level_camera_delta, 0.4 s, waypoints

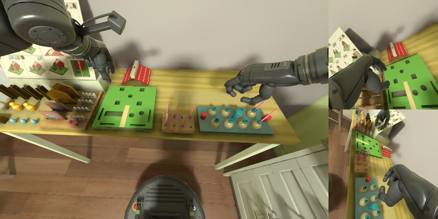R 219 275 231, -5 100 8, -79 -9 61, 5, tips 18 33 106, 18 62 108, 7 43 74, -10 40 65, -22 39 60. L -186 254 320, 0 100 0, 19 0 -98, 32, tips 15 -23 124, 24 -70 125, 7 -70 125, -10 -40 66, -21 -39 59. Base. Camera 1238, 0 82 57, 100 1 0

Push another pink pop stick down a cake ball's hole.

R401508507501491498501t500499500i500500500m500500500r500500501l500500499 L499500500500500500501t500500500i500500500m500500500r500499499l500500500 B500500500
